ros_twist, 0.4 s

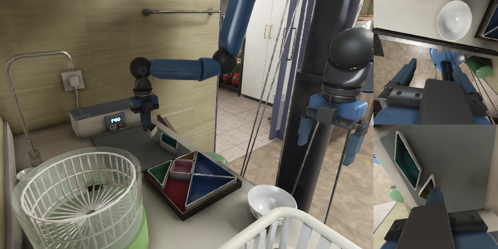R 466 -320 82, 0 0 -100, 100 -9 0, 2. L 274 230 186, 0 0 -100, 0 -100 0, 94. Base. Camera 800 427 473, -52 -74 -43, -82 58 -1

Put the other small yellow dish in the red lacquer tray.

right_twist: {linear: {x: 0.027, y: 0.170, z: 0.018}, angular: {x: -0.01, y: -0.01, z: 0.08}}
right_gripper: {position: 0.000}
left_twist: {linear: {x: 0.000, y: 0.000, z: 0.000}, angular: {x: 0.00, y: 0.00, z: 0.00}}
left_gripper: {position: 0.094}
cmd_vel: {linear: {x: 0.000, y: 0.000}, angular: {z: 0.000}}
